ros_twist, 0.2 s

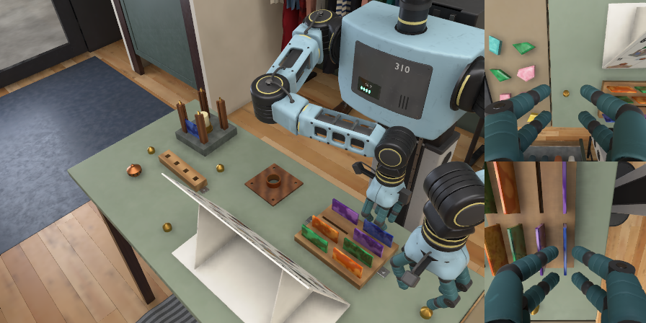R 285 134 99, 0 0 -100, -100 1 0, 14, tips 19 -15 131, 19 15 131, -19 16 131, -19 -15 131. L 476 324 251, 0 0 -100, 0 -100 0, 34, tips 19 25 131, 19 -25 131, -19 -25 131, -19 25 131. Base. Camera 903 434 895, -45 -59 -67, -74 67 -10

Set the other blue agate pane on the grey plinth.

right_twist: {linear: {x: -0.001, y: -0.001, z: -0.014}, angular: {x: 0.00, y: 0.00, z: 0.00}}
right_gripper: {position: 0.014}
right_thumb: {thumb_x: 0.000, thumb_y: 0.000, thumb_z: 0.000}
right_index: {index_x: 0.000, index_y: 0.000, index_z: 0.000}
right_middle: {middle_x: 0.000, middle_y: 0.000, middle_z: 0.000}
right_ring: {ring_x: 0.000, ring_y: 0.000, ring_z: 0.000}
left_twist: {linear: {x: 0.000, y: 0.000, z: 0.000}, angular: {x: 0.00, y: 0.00, z: 0.00}}
left_gripper: {position: 0.034}
left_thumb: {thumb_x: 0.000, thumb_y: 0.000, thumb_z: 0.000}
left_index: {index_x: 0.000, index_y: 0.000, index_z: 0.000}
left_middle: {middle_x: 0.000, middle_y: 0.000, middle_z: 0.000}
left_ring: {ring_x: 0.000, ring_y: 0.000, ring_z: 0.000}
cmd_vel: {linear: {x: 0.000, y: 0.000}, angular: {z: 0.00}}
